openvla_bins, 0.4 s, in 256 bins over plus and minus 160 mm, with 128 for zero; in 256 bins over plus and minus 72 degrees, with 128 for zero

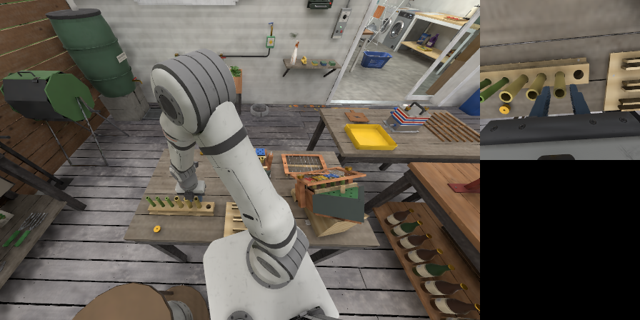R -201 177 731, 0 65 76, 100 2 -1, 33. Base. Head -17 50. Camera 789, 0 -65 -76

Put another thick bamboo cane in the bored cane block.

128 132 133 128 128 128 76 128 128 128 128 128
